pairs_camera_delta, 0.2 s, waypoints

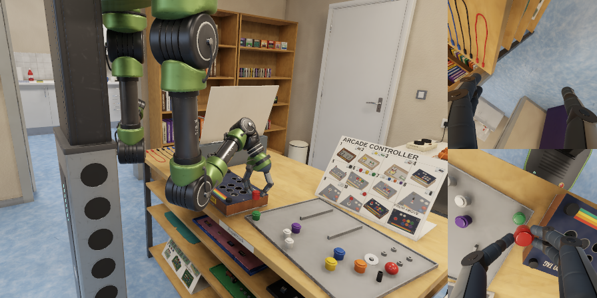R 122 159 1052, -3 96 29, -88 -16 44, 25, tips 0 -21 145, 12 21 146, -12 21 147. L -500 -23 1463, -20 64 74, -51 58 -63, 126, tips 0 75 145, 12 -74 147, -12 -74 147. Base. Camera 1366, 4 -96 -29

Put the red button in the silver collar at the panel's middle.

R: position x=-33 y=-24 z=+61 rotation rx=+0.6 ry=-10.9 rz=-2.8 grip=-15 thumb thumb_x=+0 thumb_y=+9 thumb_z=-3 index index_x=+0 index_y=-9 index_z=-3 middle middle_x=+0 middle_y=-9 middle_z=-3 | L: position x=+0 y=+0 z=+0 | base forward=+0 left=+0 turn_left=+0.0
